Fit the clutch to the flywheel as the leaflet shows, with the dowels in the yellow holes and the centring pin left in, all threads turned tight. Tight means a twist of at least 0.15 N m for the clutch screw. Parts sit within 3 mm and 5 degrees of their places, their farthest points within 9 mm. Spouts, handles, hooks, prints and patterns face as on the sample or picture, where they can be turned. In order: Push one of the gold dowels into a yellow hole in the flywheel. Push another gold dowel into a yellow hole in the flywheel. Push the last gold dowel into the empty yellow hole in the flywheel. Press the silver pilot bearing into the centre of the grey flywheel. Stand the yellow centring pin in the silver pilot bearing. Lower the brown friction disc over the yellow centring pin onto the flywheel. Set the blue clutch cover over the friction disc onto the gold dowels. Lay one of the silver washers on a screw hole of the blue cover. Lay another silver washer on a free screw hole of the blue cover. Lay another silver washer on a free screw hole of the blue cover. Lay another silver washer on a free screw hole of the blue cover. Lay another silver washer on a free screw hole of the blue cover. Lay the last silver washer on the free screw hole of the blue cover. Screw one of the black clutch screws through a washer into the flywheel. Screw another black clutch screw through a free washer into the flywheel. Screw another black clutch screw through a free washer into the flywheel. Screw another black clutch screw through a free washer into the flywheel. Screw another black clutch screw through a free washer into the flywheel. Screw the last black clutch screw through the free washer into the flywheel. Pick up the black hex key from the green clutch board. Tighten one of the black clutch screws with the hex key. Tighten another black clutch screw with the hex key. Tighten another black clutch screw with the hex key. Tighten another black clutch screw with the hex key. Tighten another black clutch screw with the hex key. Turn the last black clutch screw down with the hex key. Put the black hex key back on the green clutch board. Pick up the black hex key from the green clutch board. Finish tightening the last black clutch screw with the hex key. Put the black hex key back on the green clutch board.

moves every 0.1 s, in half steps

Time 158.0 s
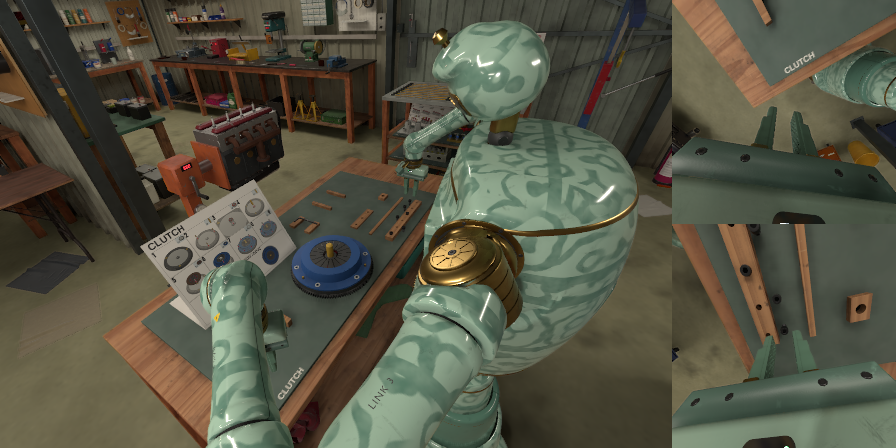C536 R567666532500600502417499556025e618569505 L457633332499600501597500523021e485581264

R500514500
R501528502
R501532502
R501528502
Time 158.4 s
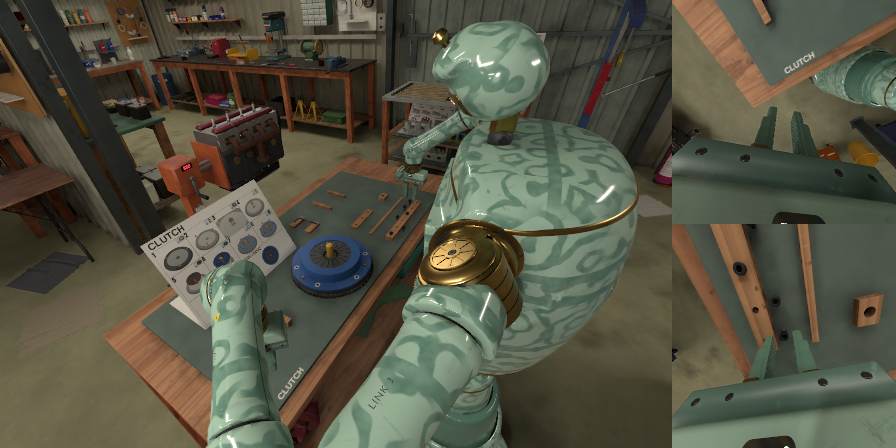C536 R567672533500600501417500556025e618574505 L457633332499600501597500523021e485581264

R500520500
R499512498
hold
R501500502
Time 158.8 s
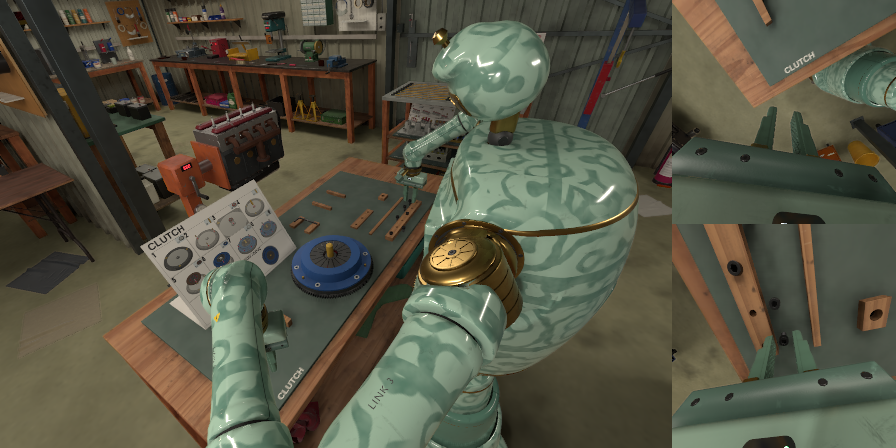C536 R567675533500600502417499556025e618577505 L457633332499600501597500523021e485581264

R501500502500500500475
hold
hold
hold
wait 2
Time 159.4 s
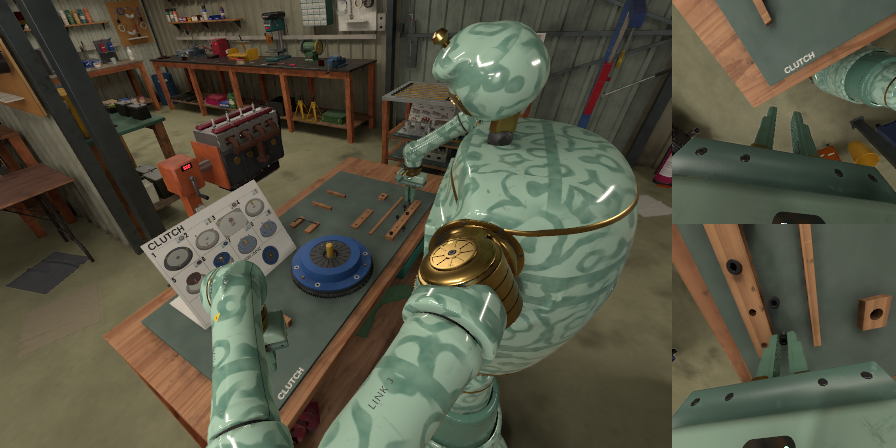C536 R567675533500600502417500556011e618577505 L457633332499600501597500523021e485581264

R502486499
R500474497
R496464493499502498500
R489460483499506498500
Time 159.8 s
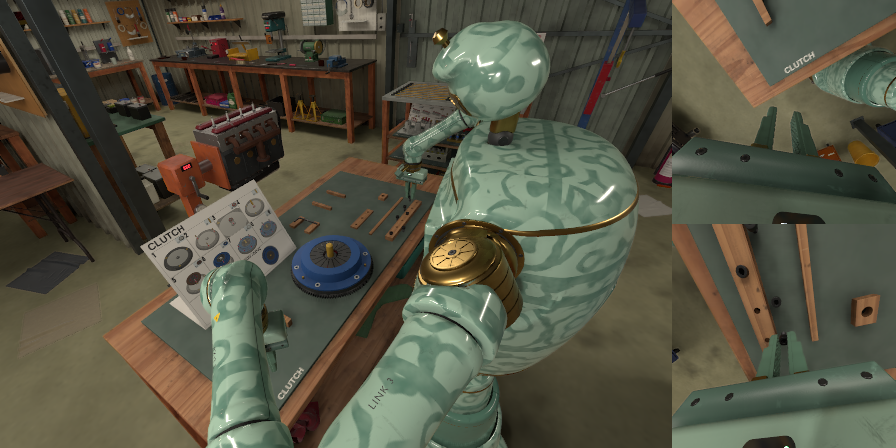C536 R567670532501600501417500556011e618573505 L457633332499600501597500523021e485581264

R475462461500512500500
R461466438500516500500
R452472425500520500500
R447476419498522501500
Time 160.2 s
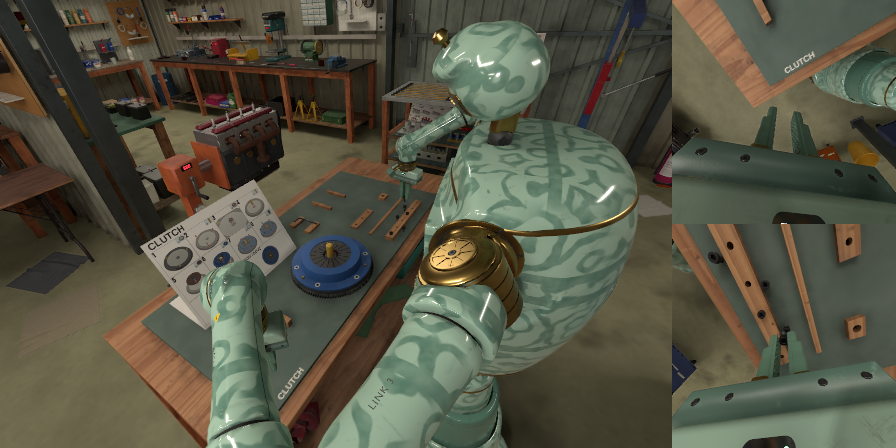C536 R557662518501600502426499567011e618570505 L457633332499600501597500523021e485581264

R446480417498524501500
R446482417498524501500
R446484414498524501500
R446486414500524500500
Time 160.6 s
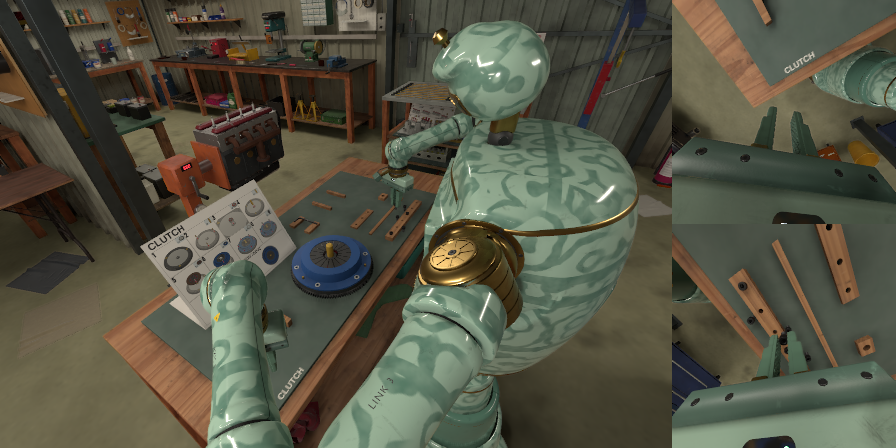C536 R545658499500600501439499580011e615583505 L457633332499600501597500523021e485581264

R446488414499524498500
R446492417499524498500
R446494417500526500500
R446496414500526500500
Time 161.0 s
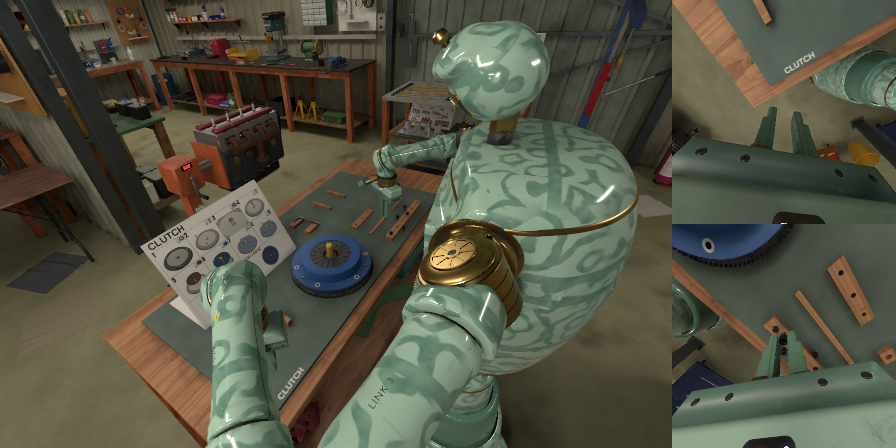C536 R533657480501600501456499590011e602602503 L457633332499600501597500523021e485581265

R446498414500524500500
R446500414500524500500
R446502414498524501500
R448504416498524501500e412536470
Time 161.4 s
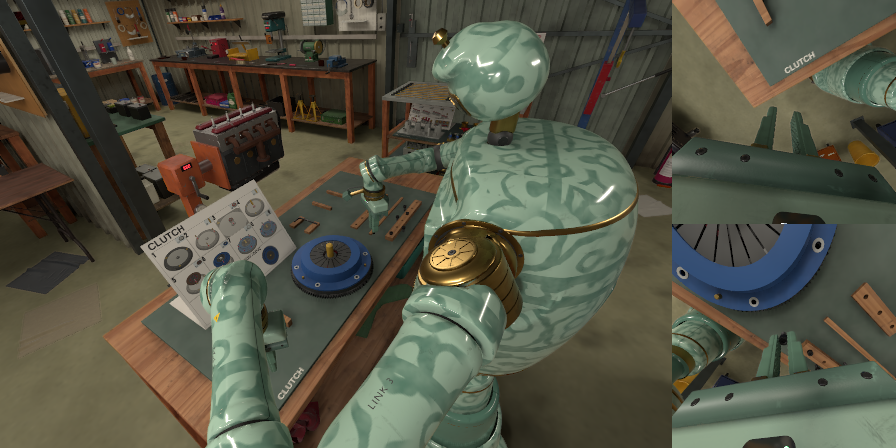C536 R520657462501600501473499596011e583612500 L457633332499600501597500523021e485581264

R454510426498522501500e425532467
R464518442500518500500e445526468
R480526464e472526474
R491530484498504501500
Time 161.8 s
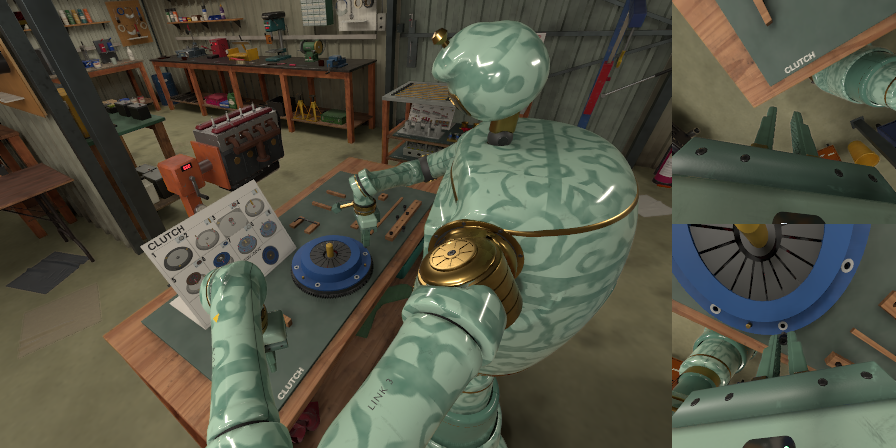C536 R513662451501600501483499598011e570619493 L457633332499600501597500523021e485581264

R499520496
hold
hold
R500498500
R500500500502500499500
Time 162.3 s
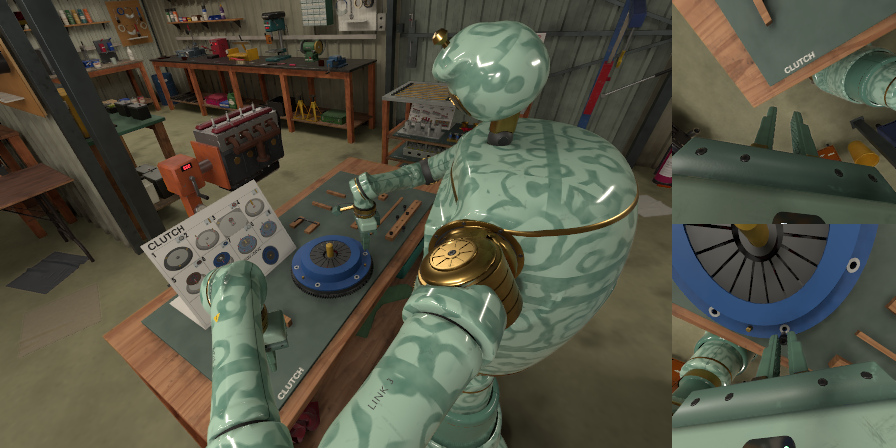C536 R513664450500600501483500599011e570621492 L457633332499600501597500523021e485581264

R500506500502500496500
R498512501502500496500
R498514501502500496500
R502512499
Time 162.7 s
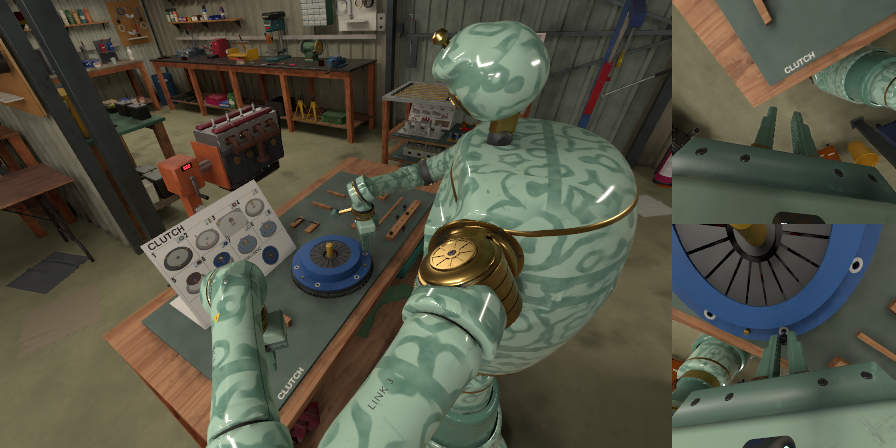C536 R513666451504600502483499599011e569621491 L457633332499600501597500523021e485581264

R502508499
R501506502
R501506502
R500508500
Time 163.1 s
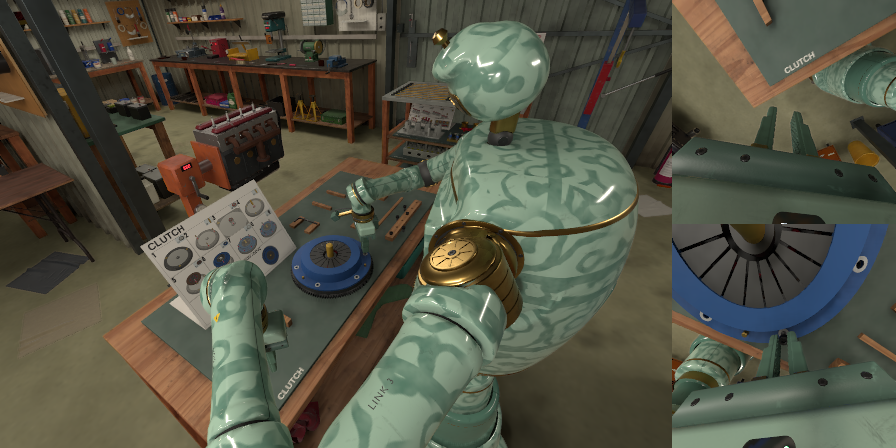C536 R513668451504600502483499599011e570622490 L457633332499600501597500523021e485581264

R502510499
R502510499
R500508500
R500504500
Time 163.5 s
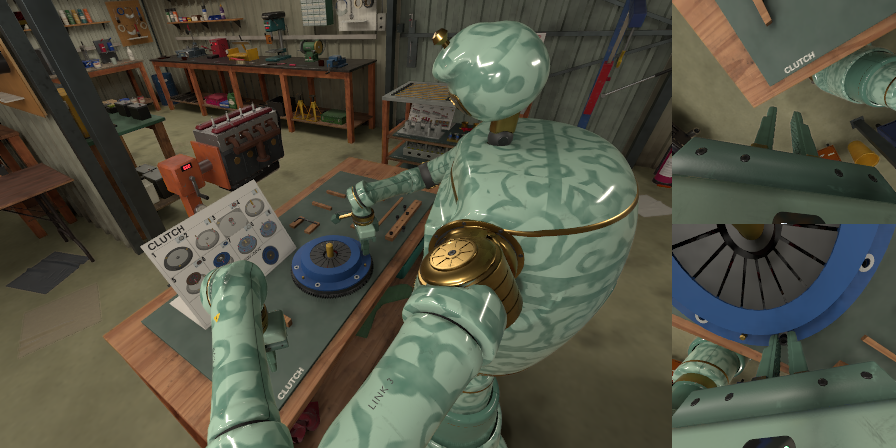C536 R513670451504600502483499599011e570623489 L457633332499600501597500523021e485581264

R500502500
hold
hold
R500502500500500500510
hold
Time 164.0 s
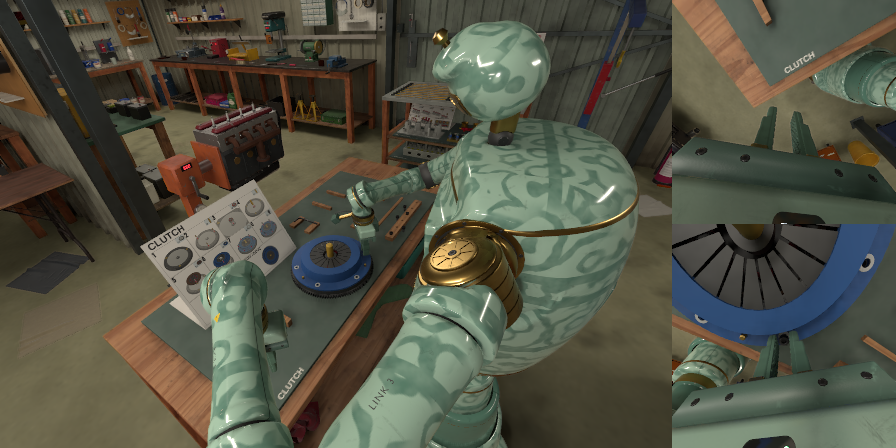C536 R513670451504600502483499599016e570623489 L457633332499600501597500523021e485581264

R509502498500500503500
R523496493498500507500
R524494498
R512498508498500501493
